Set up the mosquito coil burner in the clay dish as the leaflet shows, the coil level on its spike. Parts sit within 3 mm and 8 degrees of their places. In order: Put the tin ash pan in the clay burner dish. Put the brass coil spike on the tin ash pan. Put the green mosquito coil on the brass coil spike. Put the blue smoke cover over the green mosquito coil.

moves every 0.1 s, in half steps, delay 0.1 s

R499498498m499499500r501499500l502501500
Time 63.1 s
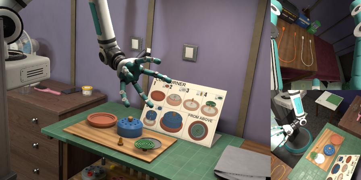C517 R514570497555524420417512446158t500410647i585472647m553572647r447572647l415472647e445461529

Rm497496501r503496501l504502501
Rm492488504r508488504l514504504
Rm492488504r508488504l514504504
Rm492488503r508488503l514504503
Rm491488502r509488502l514505502
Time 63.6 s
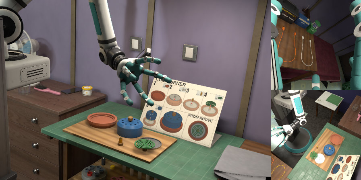C517 R514570497555524420417512446143t500410647i585472647m544560651r456560651l429477651e445460529

Rm491488502r509488502l514505502
Rm491488501r509488501l514505501
Rm491488500r509488500l514504500
Rm491488500r509488500l514504500
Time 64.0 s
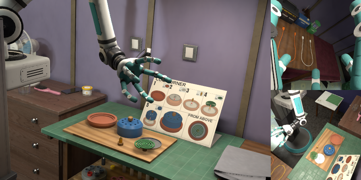C517 R514570497555524420417512446122t500410647i585472647m535547652r465547652l444482652e445460529

Rm491489499r509489499l514504499
Rm492489498r508489498l513505498
Rm493490498r508489498l512504498
Rm494492498r508489497l509503498
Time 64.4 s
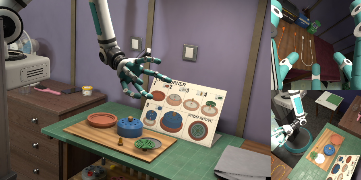C517 R514570497555524420417511446097t500410647i585472647m523532650r477532650l462488650e445460529

Rm496494497r508489496l507502497
Rm497496498r508489496
R496498497m498497498r508489495l504501498
Rr507490495
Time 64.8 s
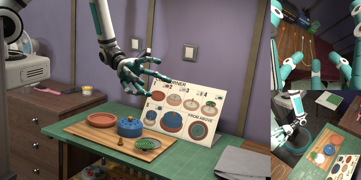C517 R514570497555524420417511446083t500410647i585472647m519526648r485520647l469490648e445460529

R496498497r507490494
Rr507490493
Rr507491493
R500500500r507491492
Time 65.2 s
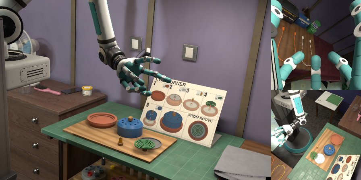C517 R513570497555524420417512446072t500410647i585472647m518525647r494508639l471490647e444460529

R499506507504494503500r506491492
R501514517507488506500r506492491
R503524530511482510500r506492491
R505532540515478513500r505493491
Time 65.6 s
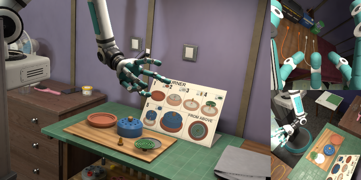C517 R514573501560530426421511440067t500410647i585472647m518525647r502497628l471490647e443460530

R506536546516474515500r505493490
R506540550516474515500r505493490
R507542552517474517500r504494490
R507542554517472518500r504494489
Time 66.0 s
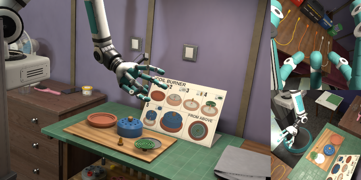C517 R516581511568543440431510429073t500410647i586472647m518525647r508489618l471490647e442459530

R508544556520472519500r504495489
R508544556518474520500r503495489
R511546557518476520500r502497491
R512546558518474520500r501498493
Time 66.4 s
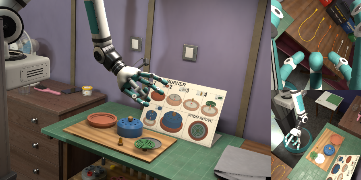C517 R518591524570559460444510418078t500410647i586472647m518525647r512483605l471490647e442459531

R510548559516474521500r501500494
R510548559516474521500r500500495
R511548561516474521500r500500495
R511550561515474522500r500500495
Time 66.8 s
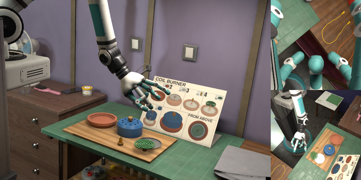C517 R521604539565574482460513409079t500410647i586472647m518525647r513483597l471490647e446463532

R511550561515474522500
R512550563515474522500
R513550562513474523500
R513550562511474524500
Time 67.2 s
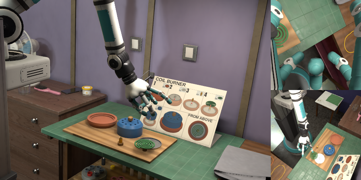C517 R523614552555584499473516405079t500410647i586472647m518525647r513483593l471490647e451467533

R513550565511472524500
R513550565510472522500
R513550565509472520500
R514550568507472521500
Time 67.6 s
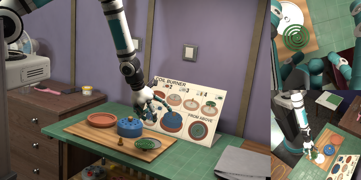C517 R525627568537592515492520402079t500410647i586472647m518525647r513483593l471490647e460479537

R517550569507470519500
R517550569504470518500
R514546564502470514500
R510540555503474512500
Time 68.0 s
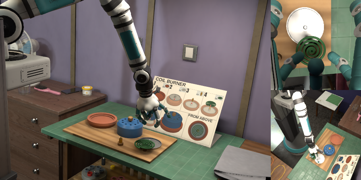C517 R528639582520595524511522403079t500410647i586472647m518525647r513483593l471490647e466493541

R508530540504480509500
R506520526503488505500
R501508513501494502500
hold
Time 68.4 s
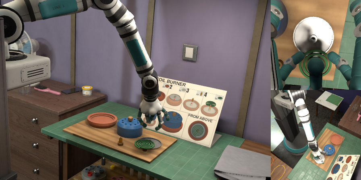C517 R529644589513596526519524405079t500410647i586472647m518525647r513483593l471490647e468501543

hold
hold
R499514507
R500534513
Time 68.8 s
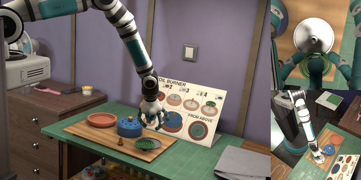C517 R529644589513596527520524405079t500410647i586472647m518525647r513483593l471490647e468501544

R500554518
R500562518
R498562510
R497554499
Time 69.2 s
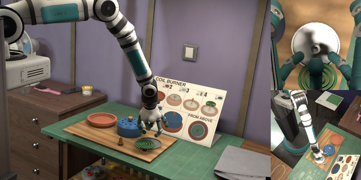C517 R529656593512596526520524405079t500410647i586472647m518525647r513483593l471490647e469511546

R497540495
R498526496
R498512496
hold
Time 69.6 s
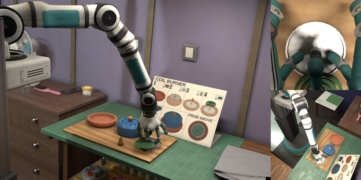C517 R529664593513596527520524405079t500410647i586472647m518525647r513483593l471490647e471520547

R497498499
hold
Rm497496501l505502501
hold
Rm497496501l505502501
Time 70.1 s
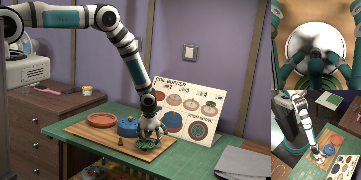C517 R529664593513596527520524405077t500410647i586472647m517523648r513483593l474491648e471520547

Rm497496500l505502500
Rm497496500l505502500
Rm497496500l505502500
Rm497496500l505502500
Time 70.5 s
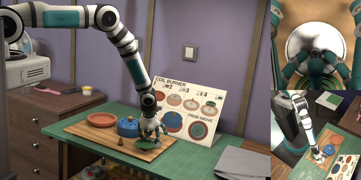C517 R529664593513596527520524405074t500410647i586472647m514519648r513483593l478493648e471520547

Rm497496500l505502500
Rm497496500l505501500
Rm497496500l505501500
Rm497496500l505501500
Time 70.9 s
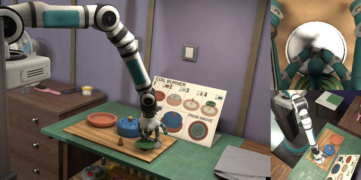C517 R529664593513596527520524405071t500410647i586472647m511515649r513483593l483494650e471520547

Rm497496500l506502499
Rm496495499l507503498
Rm495495498
R503492505
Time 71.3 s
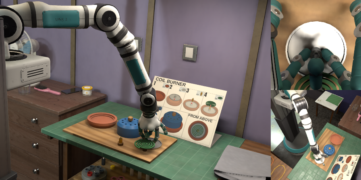C517 R529664593513596527520524405070t500410647i586472647m511514651r513483593l484494651e471520547

R509486514
R516486526
R520490533
R520490537
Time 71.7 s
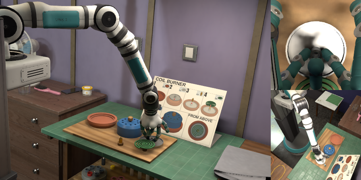C517 R531663597513596527520524405070t500410647i586472647m511514651r513483593l484494651e470521548

R519484535
R514464526500496500500
R509440515500492500500
R502422510500488500500
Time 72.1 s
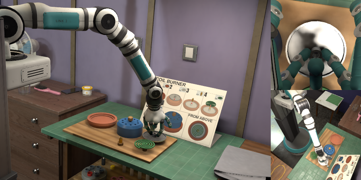C517 R535657603512596527521524405070t500410647i586472647m511514651r513483593l484494651e469523550

R491418509500486500500
R472424520500484500500
R449438533500482500500
R426462545500482500500
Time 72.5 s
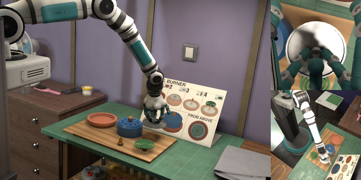C517 R532642607509596528532524408070t500410647i586472647m511514651r513483593l484494651e467510550

R412482552500484500500
R403494556500484500500
R403496556500484500500
R405498556501484502500
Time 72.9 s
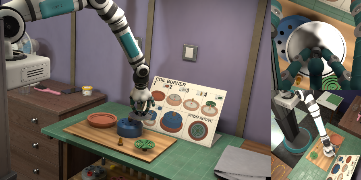C517 R513638618506596529543523413070t500410647i586472647m511514651r513483593l485494651e459501556

R405498556501484502500
R405498556500484500500
R405498556500484500500
R405500556501484502500
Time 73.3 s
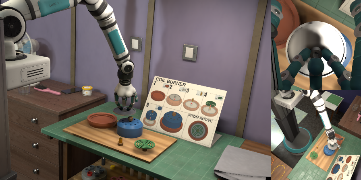C517 R490638632502596529554523419070t500410647i586472647m511514651r513483593l485494651e448497566

R407502556501484502500
R410516553500482500500
R416532548500482500500
R437550536501488502500
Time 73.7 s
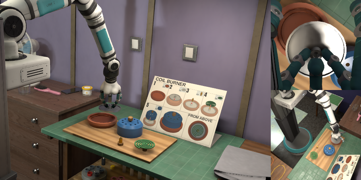C517 R473641643499596529563523425070t500410647i586472647m511514651r513483593l485494651e441498572

R458558524
R478554510
R493540503
R500520500
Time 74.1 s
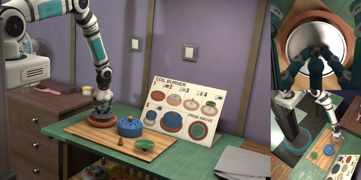C517 R465653648497596529565524428070t500410647i586472647m511514651r513483593l485494651e437510578

hold
R501496497
hold
R501498497
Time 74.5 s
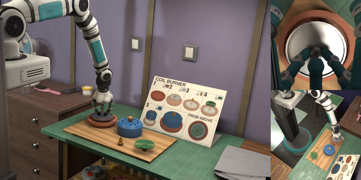C517 R465654648497596529565524428070t500410647i586472647m511514651r513483593l485494651e437511578

R503504496501500497500
R502512495
R500516496
R501516497502500499500
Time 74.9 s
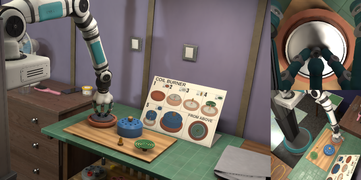C517 R465657647498596529565523428070t500410647i586472647m511514651r513483593l485494651e438512579

R501514497
R501510497
R499506498
hold
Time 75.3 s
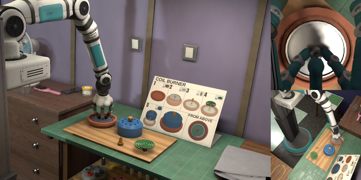C517 R465660647499595530565524428070t500410647i586472647m511514651r513483593l485494651e438515579

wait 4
R503496496
hold
hold
hold
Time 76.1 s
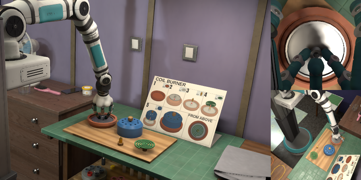C517 R465659647499595530565524428070t500410647i586472647m511514651r513483593l485494651e438515579

Rm503505500l495499500
hold
Rl495499500
Rm503504500l495499500
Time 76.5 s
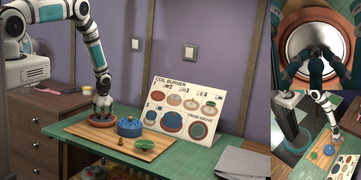C517 R465659647499595530565524428073t500410647i586472647m513517651r513483593l481493650e438515579

Rm503505500l495499500
Rl495499500
Rm503505500l495499500
Rm503504499l495499499
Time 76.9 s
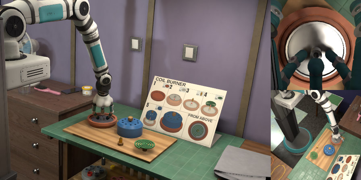C517 R465659647499595530565524428076t500410647i586472647m516522651r513483593l476492650e438515579

Rm503504499l495498499
Rm502502499l495498499
Rm500500498l498499499
Rm499498498l501500498
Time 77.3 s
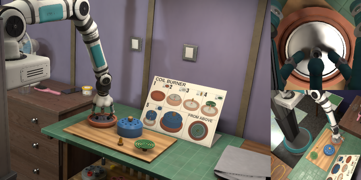C517 R465659647499595530565524428079t500410647i586472647m519526649r513483593l470490649e438515579

R500496496m498498498l503501498
R501484497l502501498
R499468498m499499499
R499450498
R501436497500498500500
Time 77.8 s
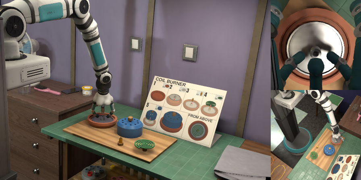C517 R465655647499595530565524428077t500410647i586472647m517523647r513483593l473491647e437509578

R501426497
R500422496
R498426496
R499432498
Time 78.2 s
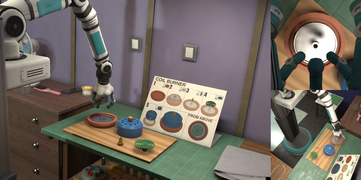C517 R465642647499595530566524429077t500410647i586472647m517523647r513483593l473491646e436499576

R500446500
R501464497500502500500
R505486491502506499500
R508502485501512497500
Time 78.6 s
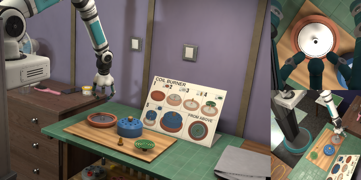C517 R465630647499595530565524428077t500410647i586472647m517523647r513483593l473491646e434490572

R514514478503522496500
R517518475505528496500
R520522467506532493500
R520520462507532492500
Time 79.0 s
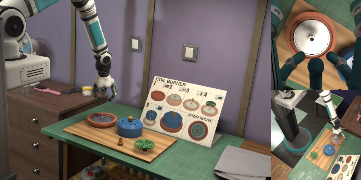C517 R468633644506595532555524420077t500410647i586472647m517523647r513483593l473491646e435490572

R520518458507534492500
R522518457507534492500
R521516455507534492500
R520514449509534491500
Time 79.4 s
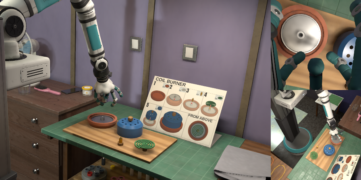C517 R473637636519592534535526410077t500410647i586472647m517523647r513483593l473491646e435490572

R519510447509532491500
R519508445509532491500
R519506445510534489500
R519504445510534489500
